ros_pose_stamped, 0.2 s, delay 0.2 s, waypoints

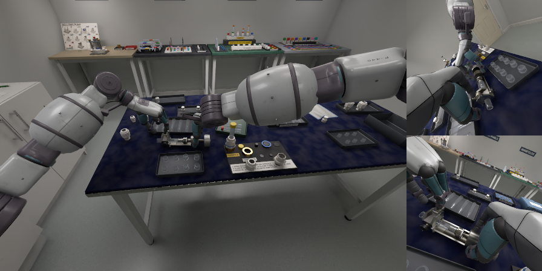R 786 21 37, 0 21 -98, 100 -1 0, 25, tips 22 25 153, 22 85 154, 9 56 78. L 812 179 72, 13 -14 -98, -1 99 -15, 17, tips 21 -32 153, 23 -84 154, 9 -55 93. Base. Head -1 40. Camera 255 -2 504, 76 -2 -65, -2 -100 0
right_pose: {position: {x: 0.7864, y: 0.0212, z: 0.0368}, orientation: {x: -0.706, y: -0.701, z: -0.074, w: 0.075}}
right_gripper: {position: 0.0249}
right_thumb: {thumb_x: 0.0222, thumb_y: 0.0254, thumb_z: 0.1531}
right_index: {index_x: 0.0224, index_y: 0.0855, index_z: 0.1545}
right_middle: {middle_x: 0.0088, middle_y: 0.0560, middle_z: 0.0785}
left_pose: {position: {x: 0.8119, y: 0.1793, z: 0.0717}, orientation: {x: -0.008, y: 0.995, z: -0.073, w: 0.067}}
left_gripper: {position: 0.0172}
left_thumb: {thumb_x: 0.0213, thumb_y: -0.0318, thumb_z: 0.1534}
left_index: {index_x: 0.0230, index_y: -0.0842, index_z: 0.1543}
left_middle: {middle_x: 0.0089, middle_y: -0.0546, middle_z: 0.0928}
base: {forward: 0.0000, left: 0.0000, turn_left: 0.000}
head: {pan: -0.023, tilt: 0.703}

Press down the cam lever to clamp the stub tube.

right_pose: {position: {x: 0.7867, y: 0.0213, z: 0.0357}, orientation: {x: -0.705, y: -0.701, z: -0.074, w: 0.075}}
right_gripper: {position: 0.0091}
right_thumb: {thumb_x: 0.0253, thumb_y: 0.0582, thumb_z: 0.1441}
right_index: {index_x: 0.0275, index_y: 0.0536, index_z: 0.1443}
right_middle: {middle_x: 0.0088, middle_y: 0.0560, middle_z: 0.0784}
left_pose: {position: {x: 0.8139, y: 0.1811, z: 0.0547}, orientation: {x: -0.010, y: 0.995, z: -0.072, w: 0.068}}
left_gripper: {position: 0.0175}
left_thumb: {thumb_x: 0.0214, thumb_y: -0.0316, thumb_z: 0.1524}
left_index: {index_x: 0.0237, index_y: -0.0855, index_z: 0.1541}
left_middle: {middle_x: 0.0088, middle_y: -0.0546, middle_z: 0.0930}
base: {forward: -0.0003, left: 0.0005, turn_left: 0.000}
head: {pan: -0.026, tilt: 0.704}
